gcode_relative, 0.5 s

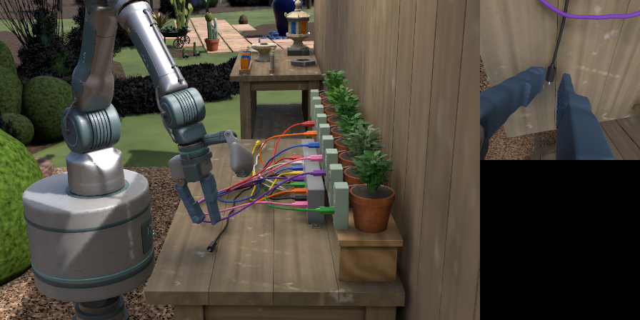R 364 -355 71, 22 -8 -97, 92 -31 23, 22. Base. Camera 425 -1588 610, 0 95 -31, 100 -1 -3

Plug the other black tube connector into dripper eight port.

G91 G1 X0.5 Y-24.1 Z0.5 A0.1 B0.1 C3.7 S22.0
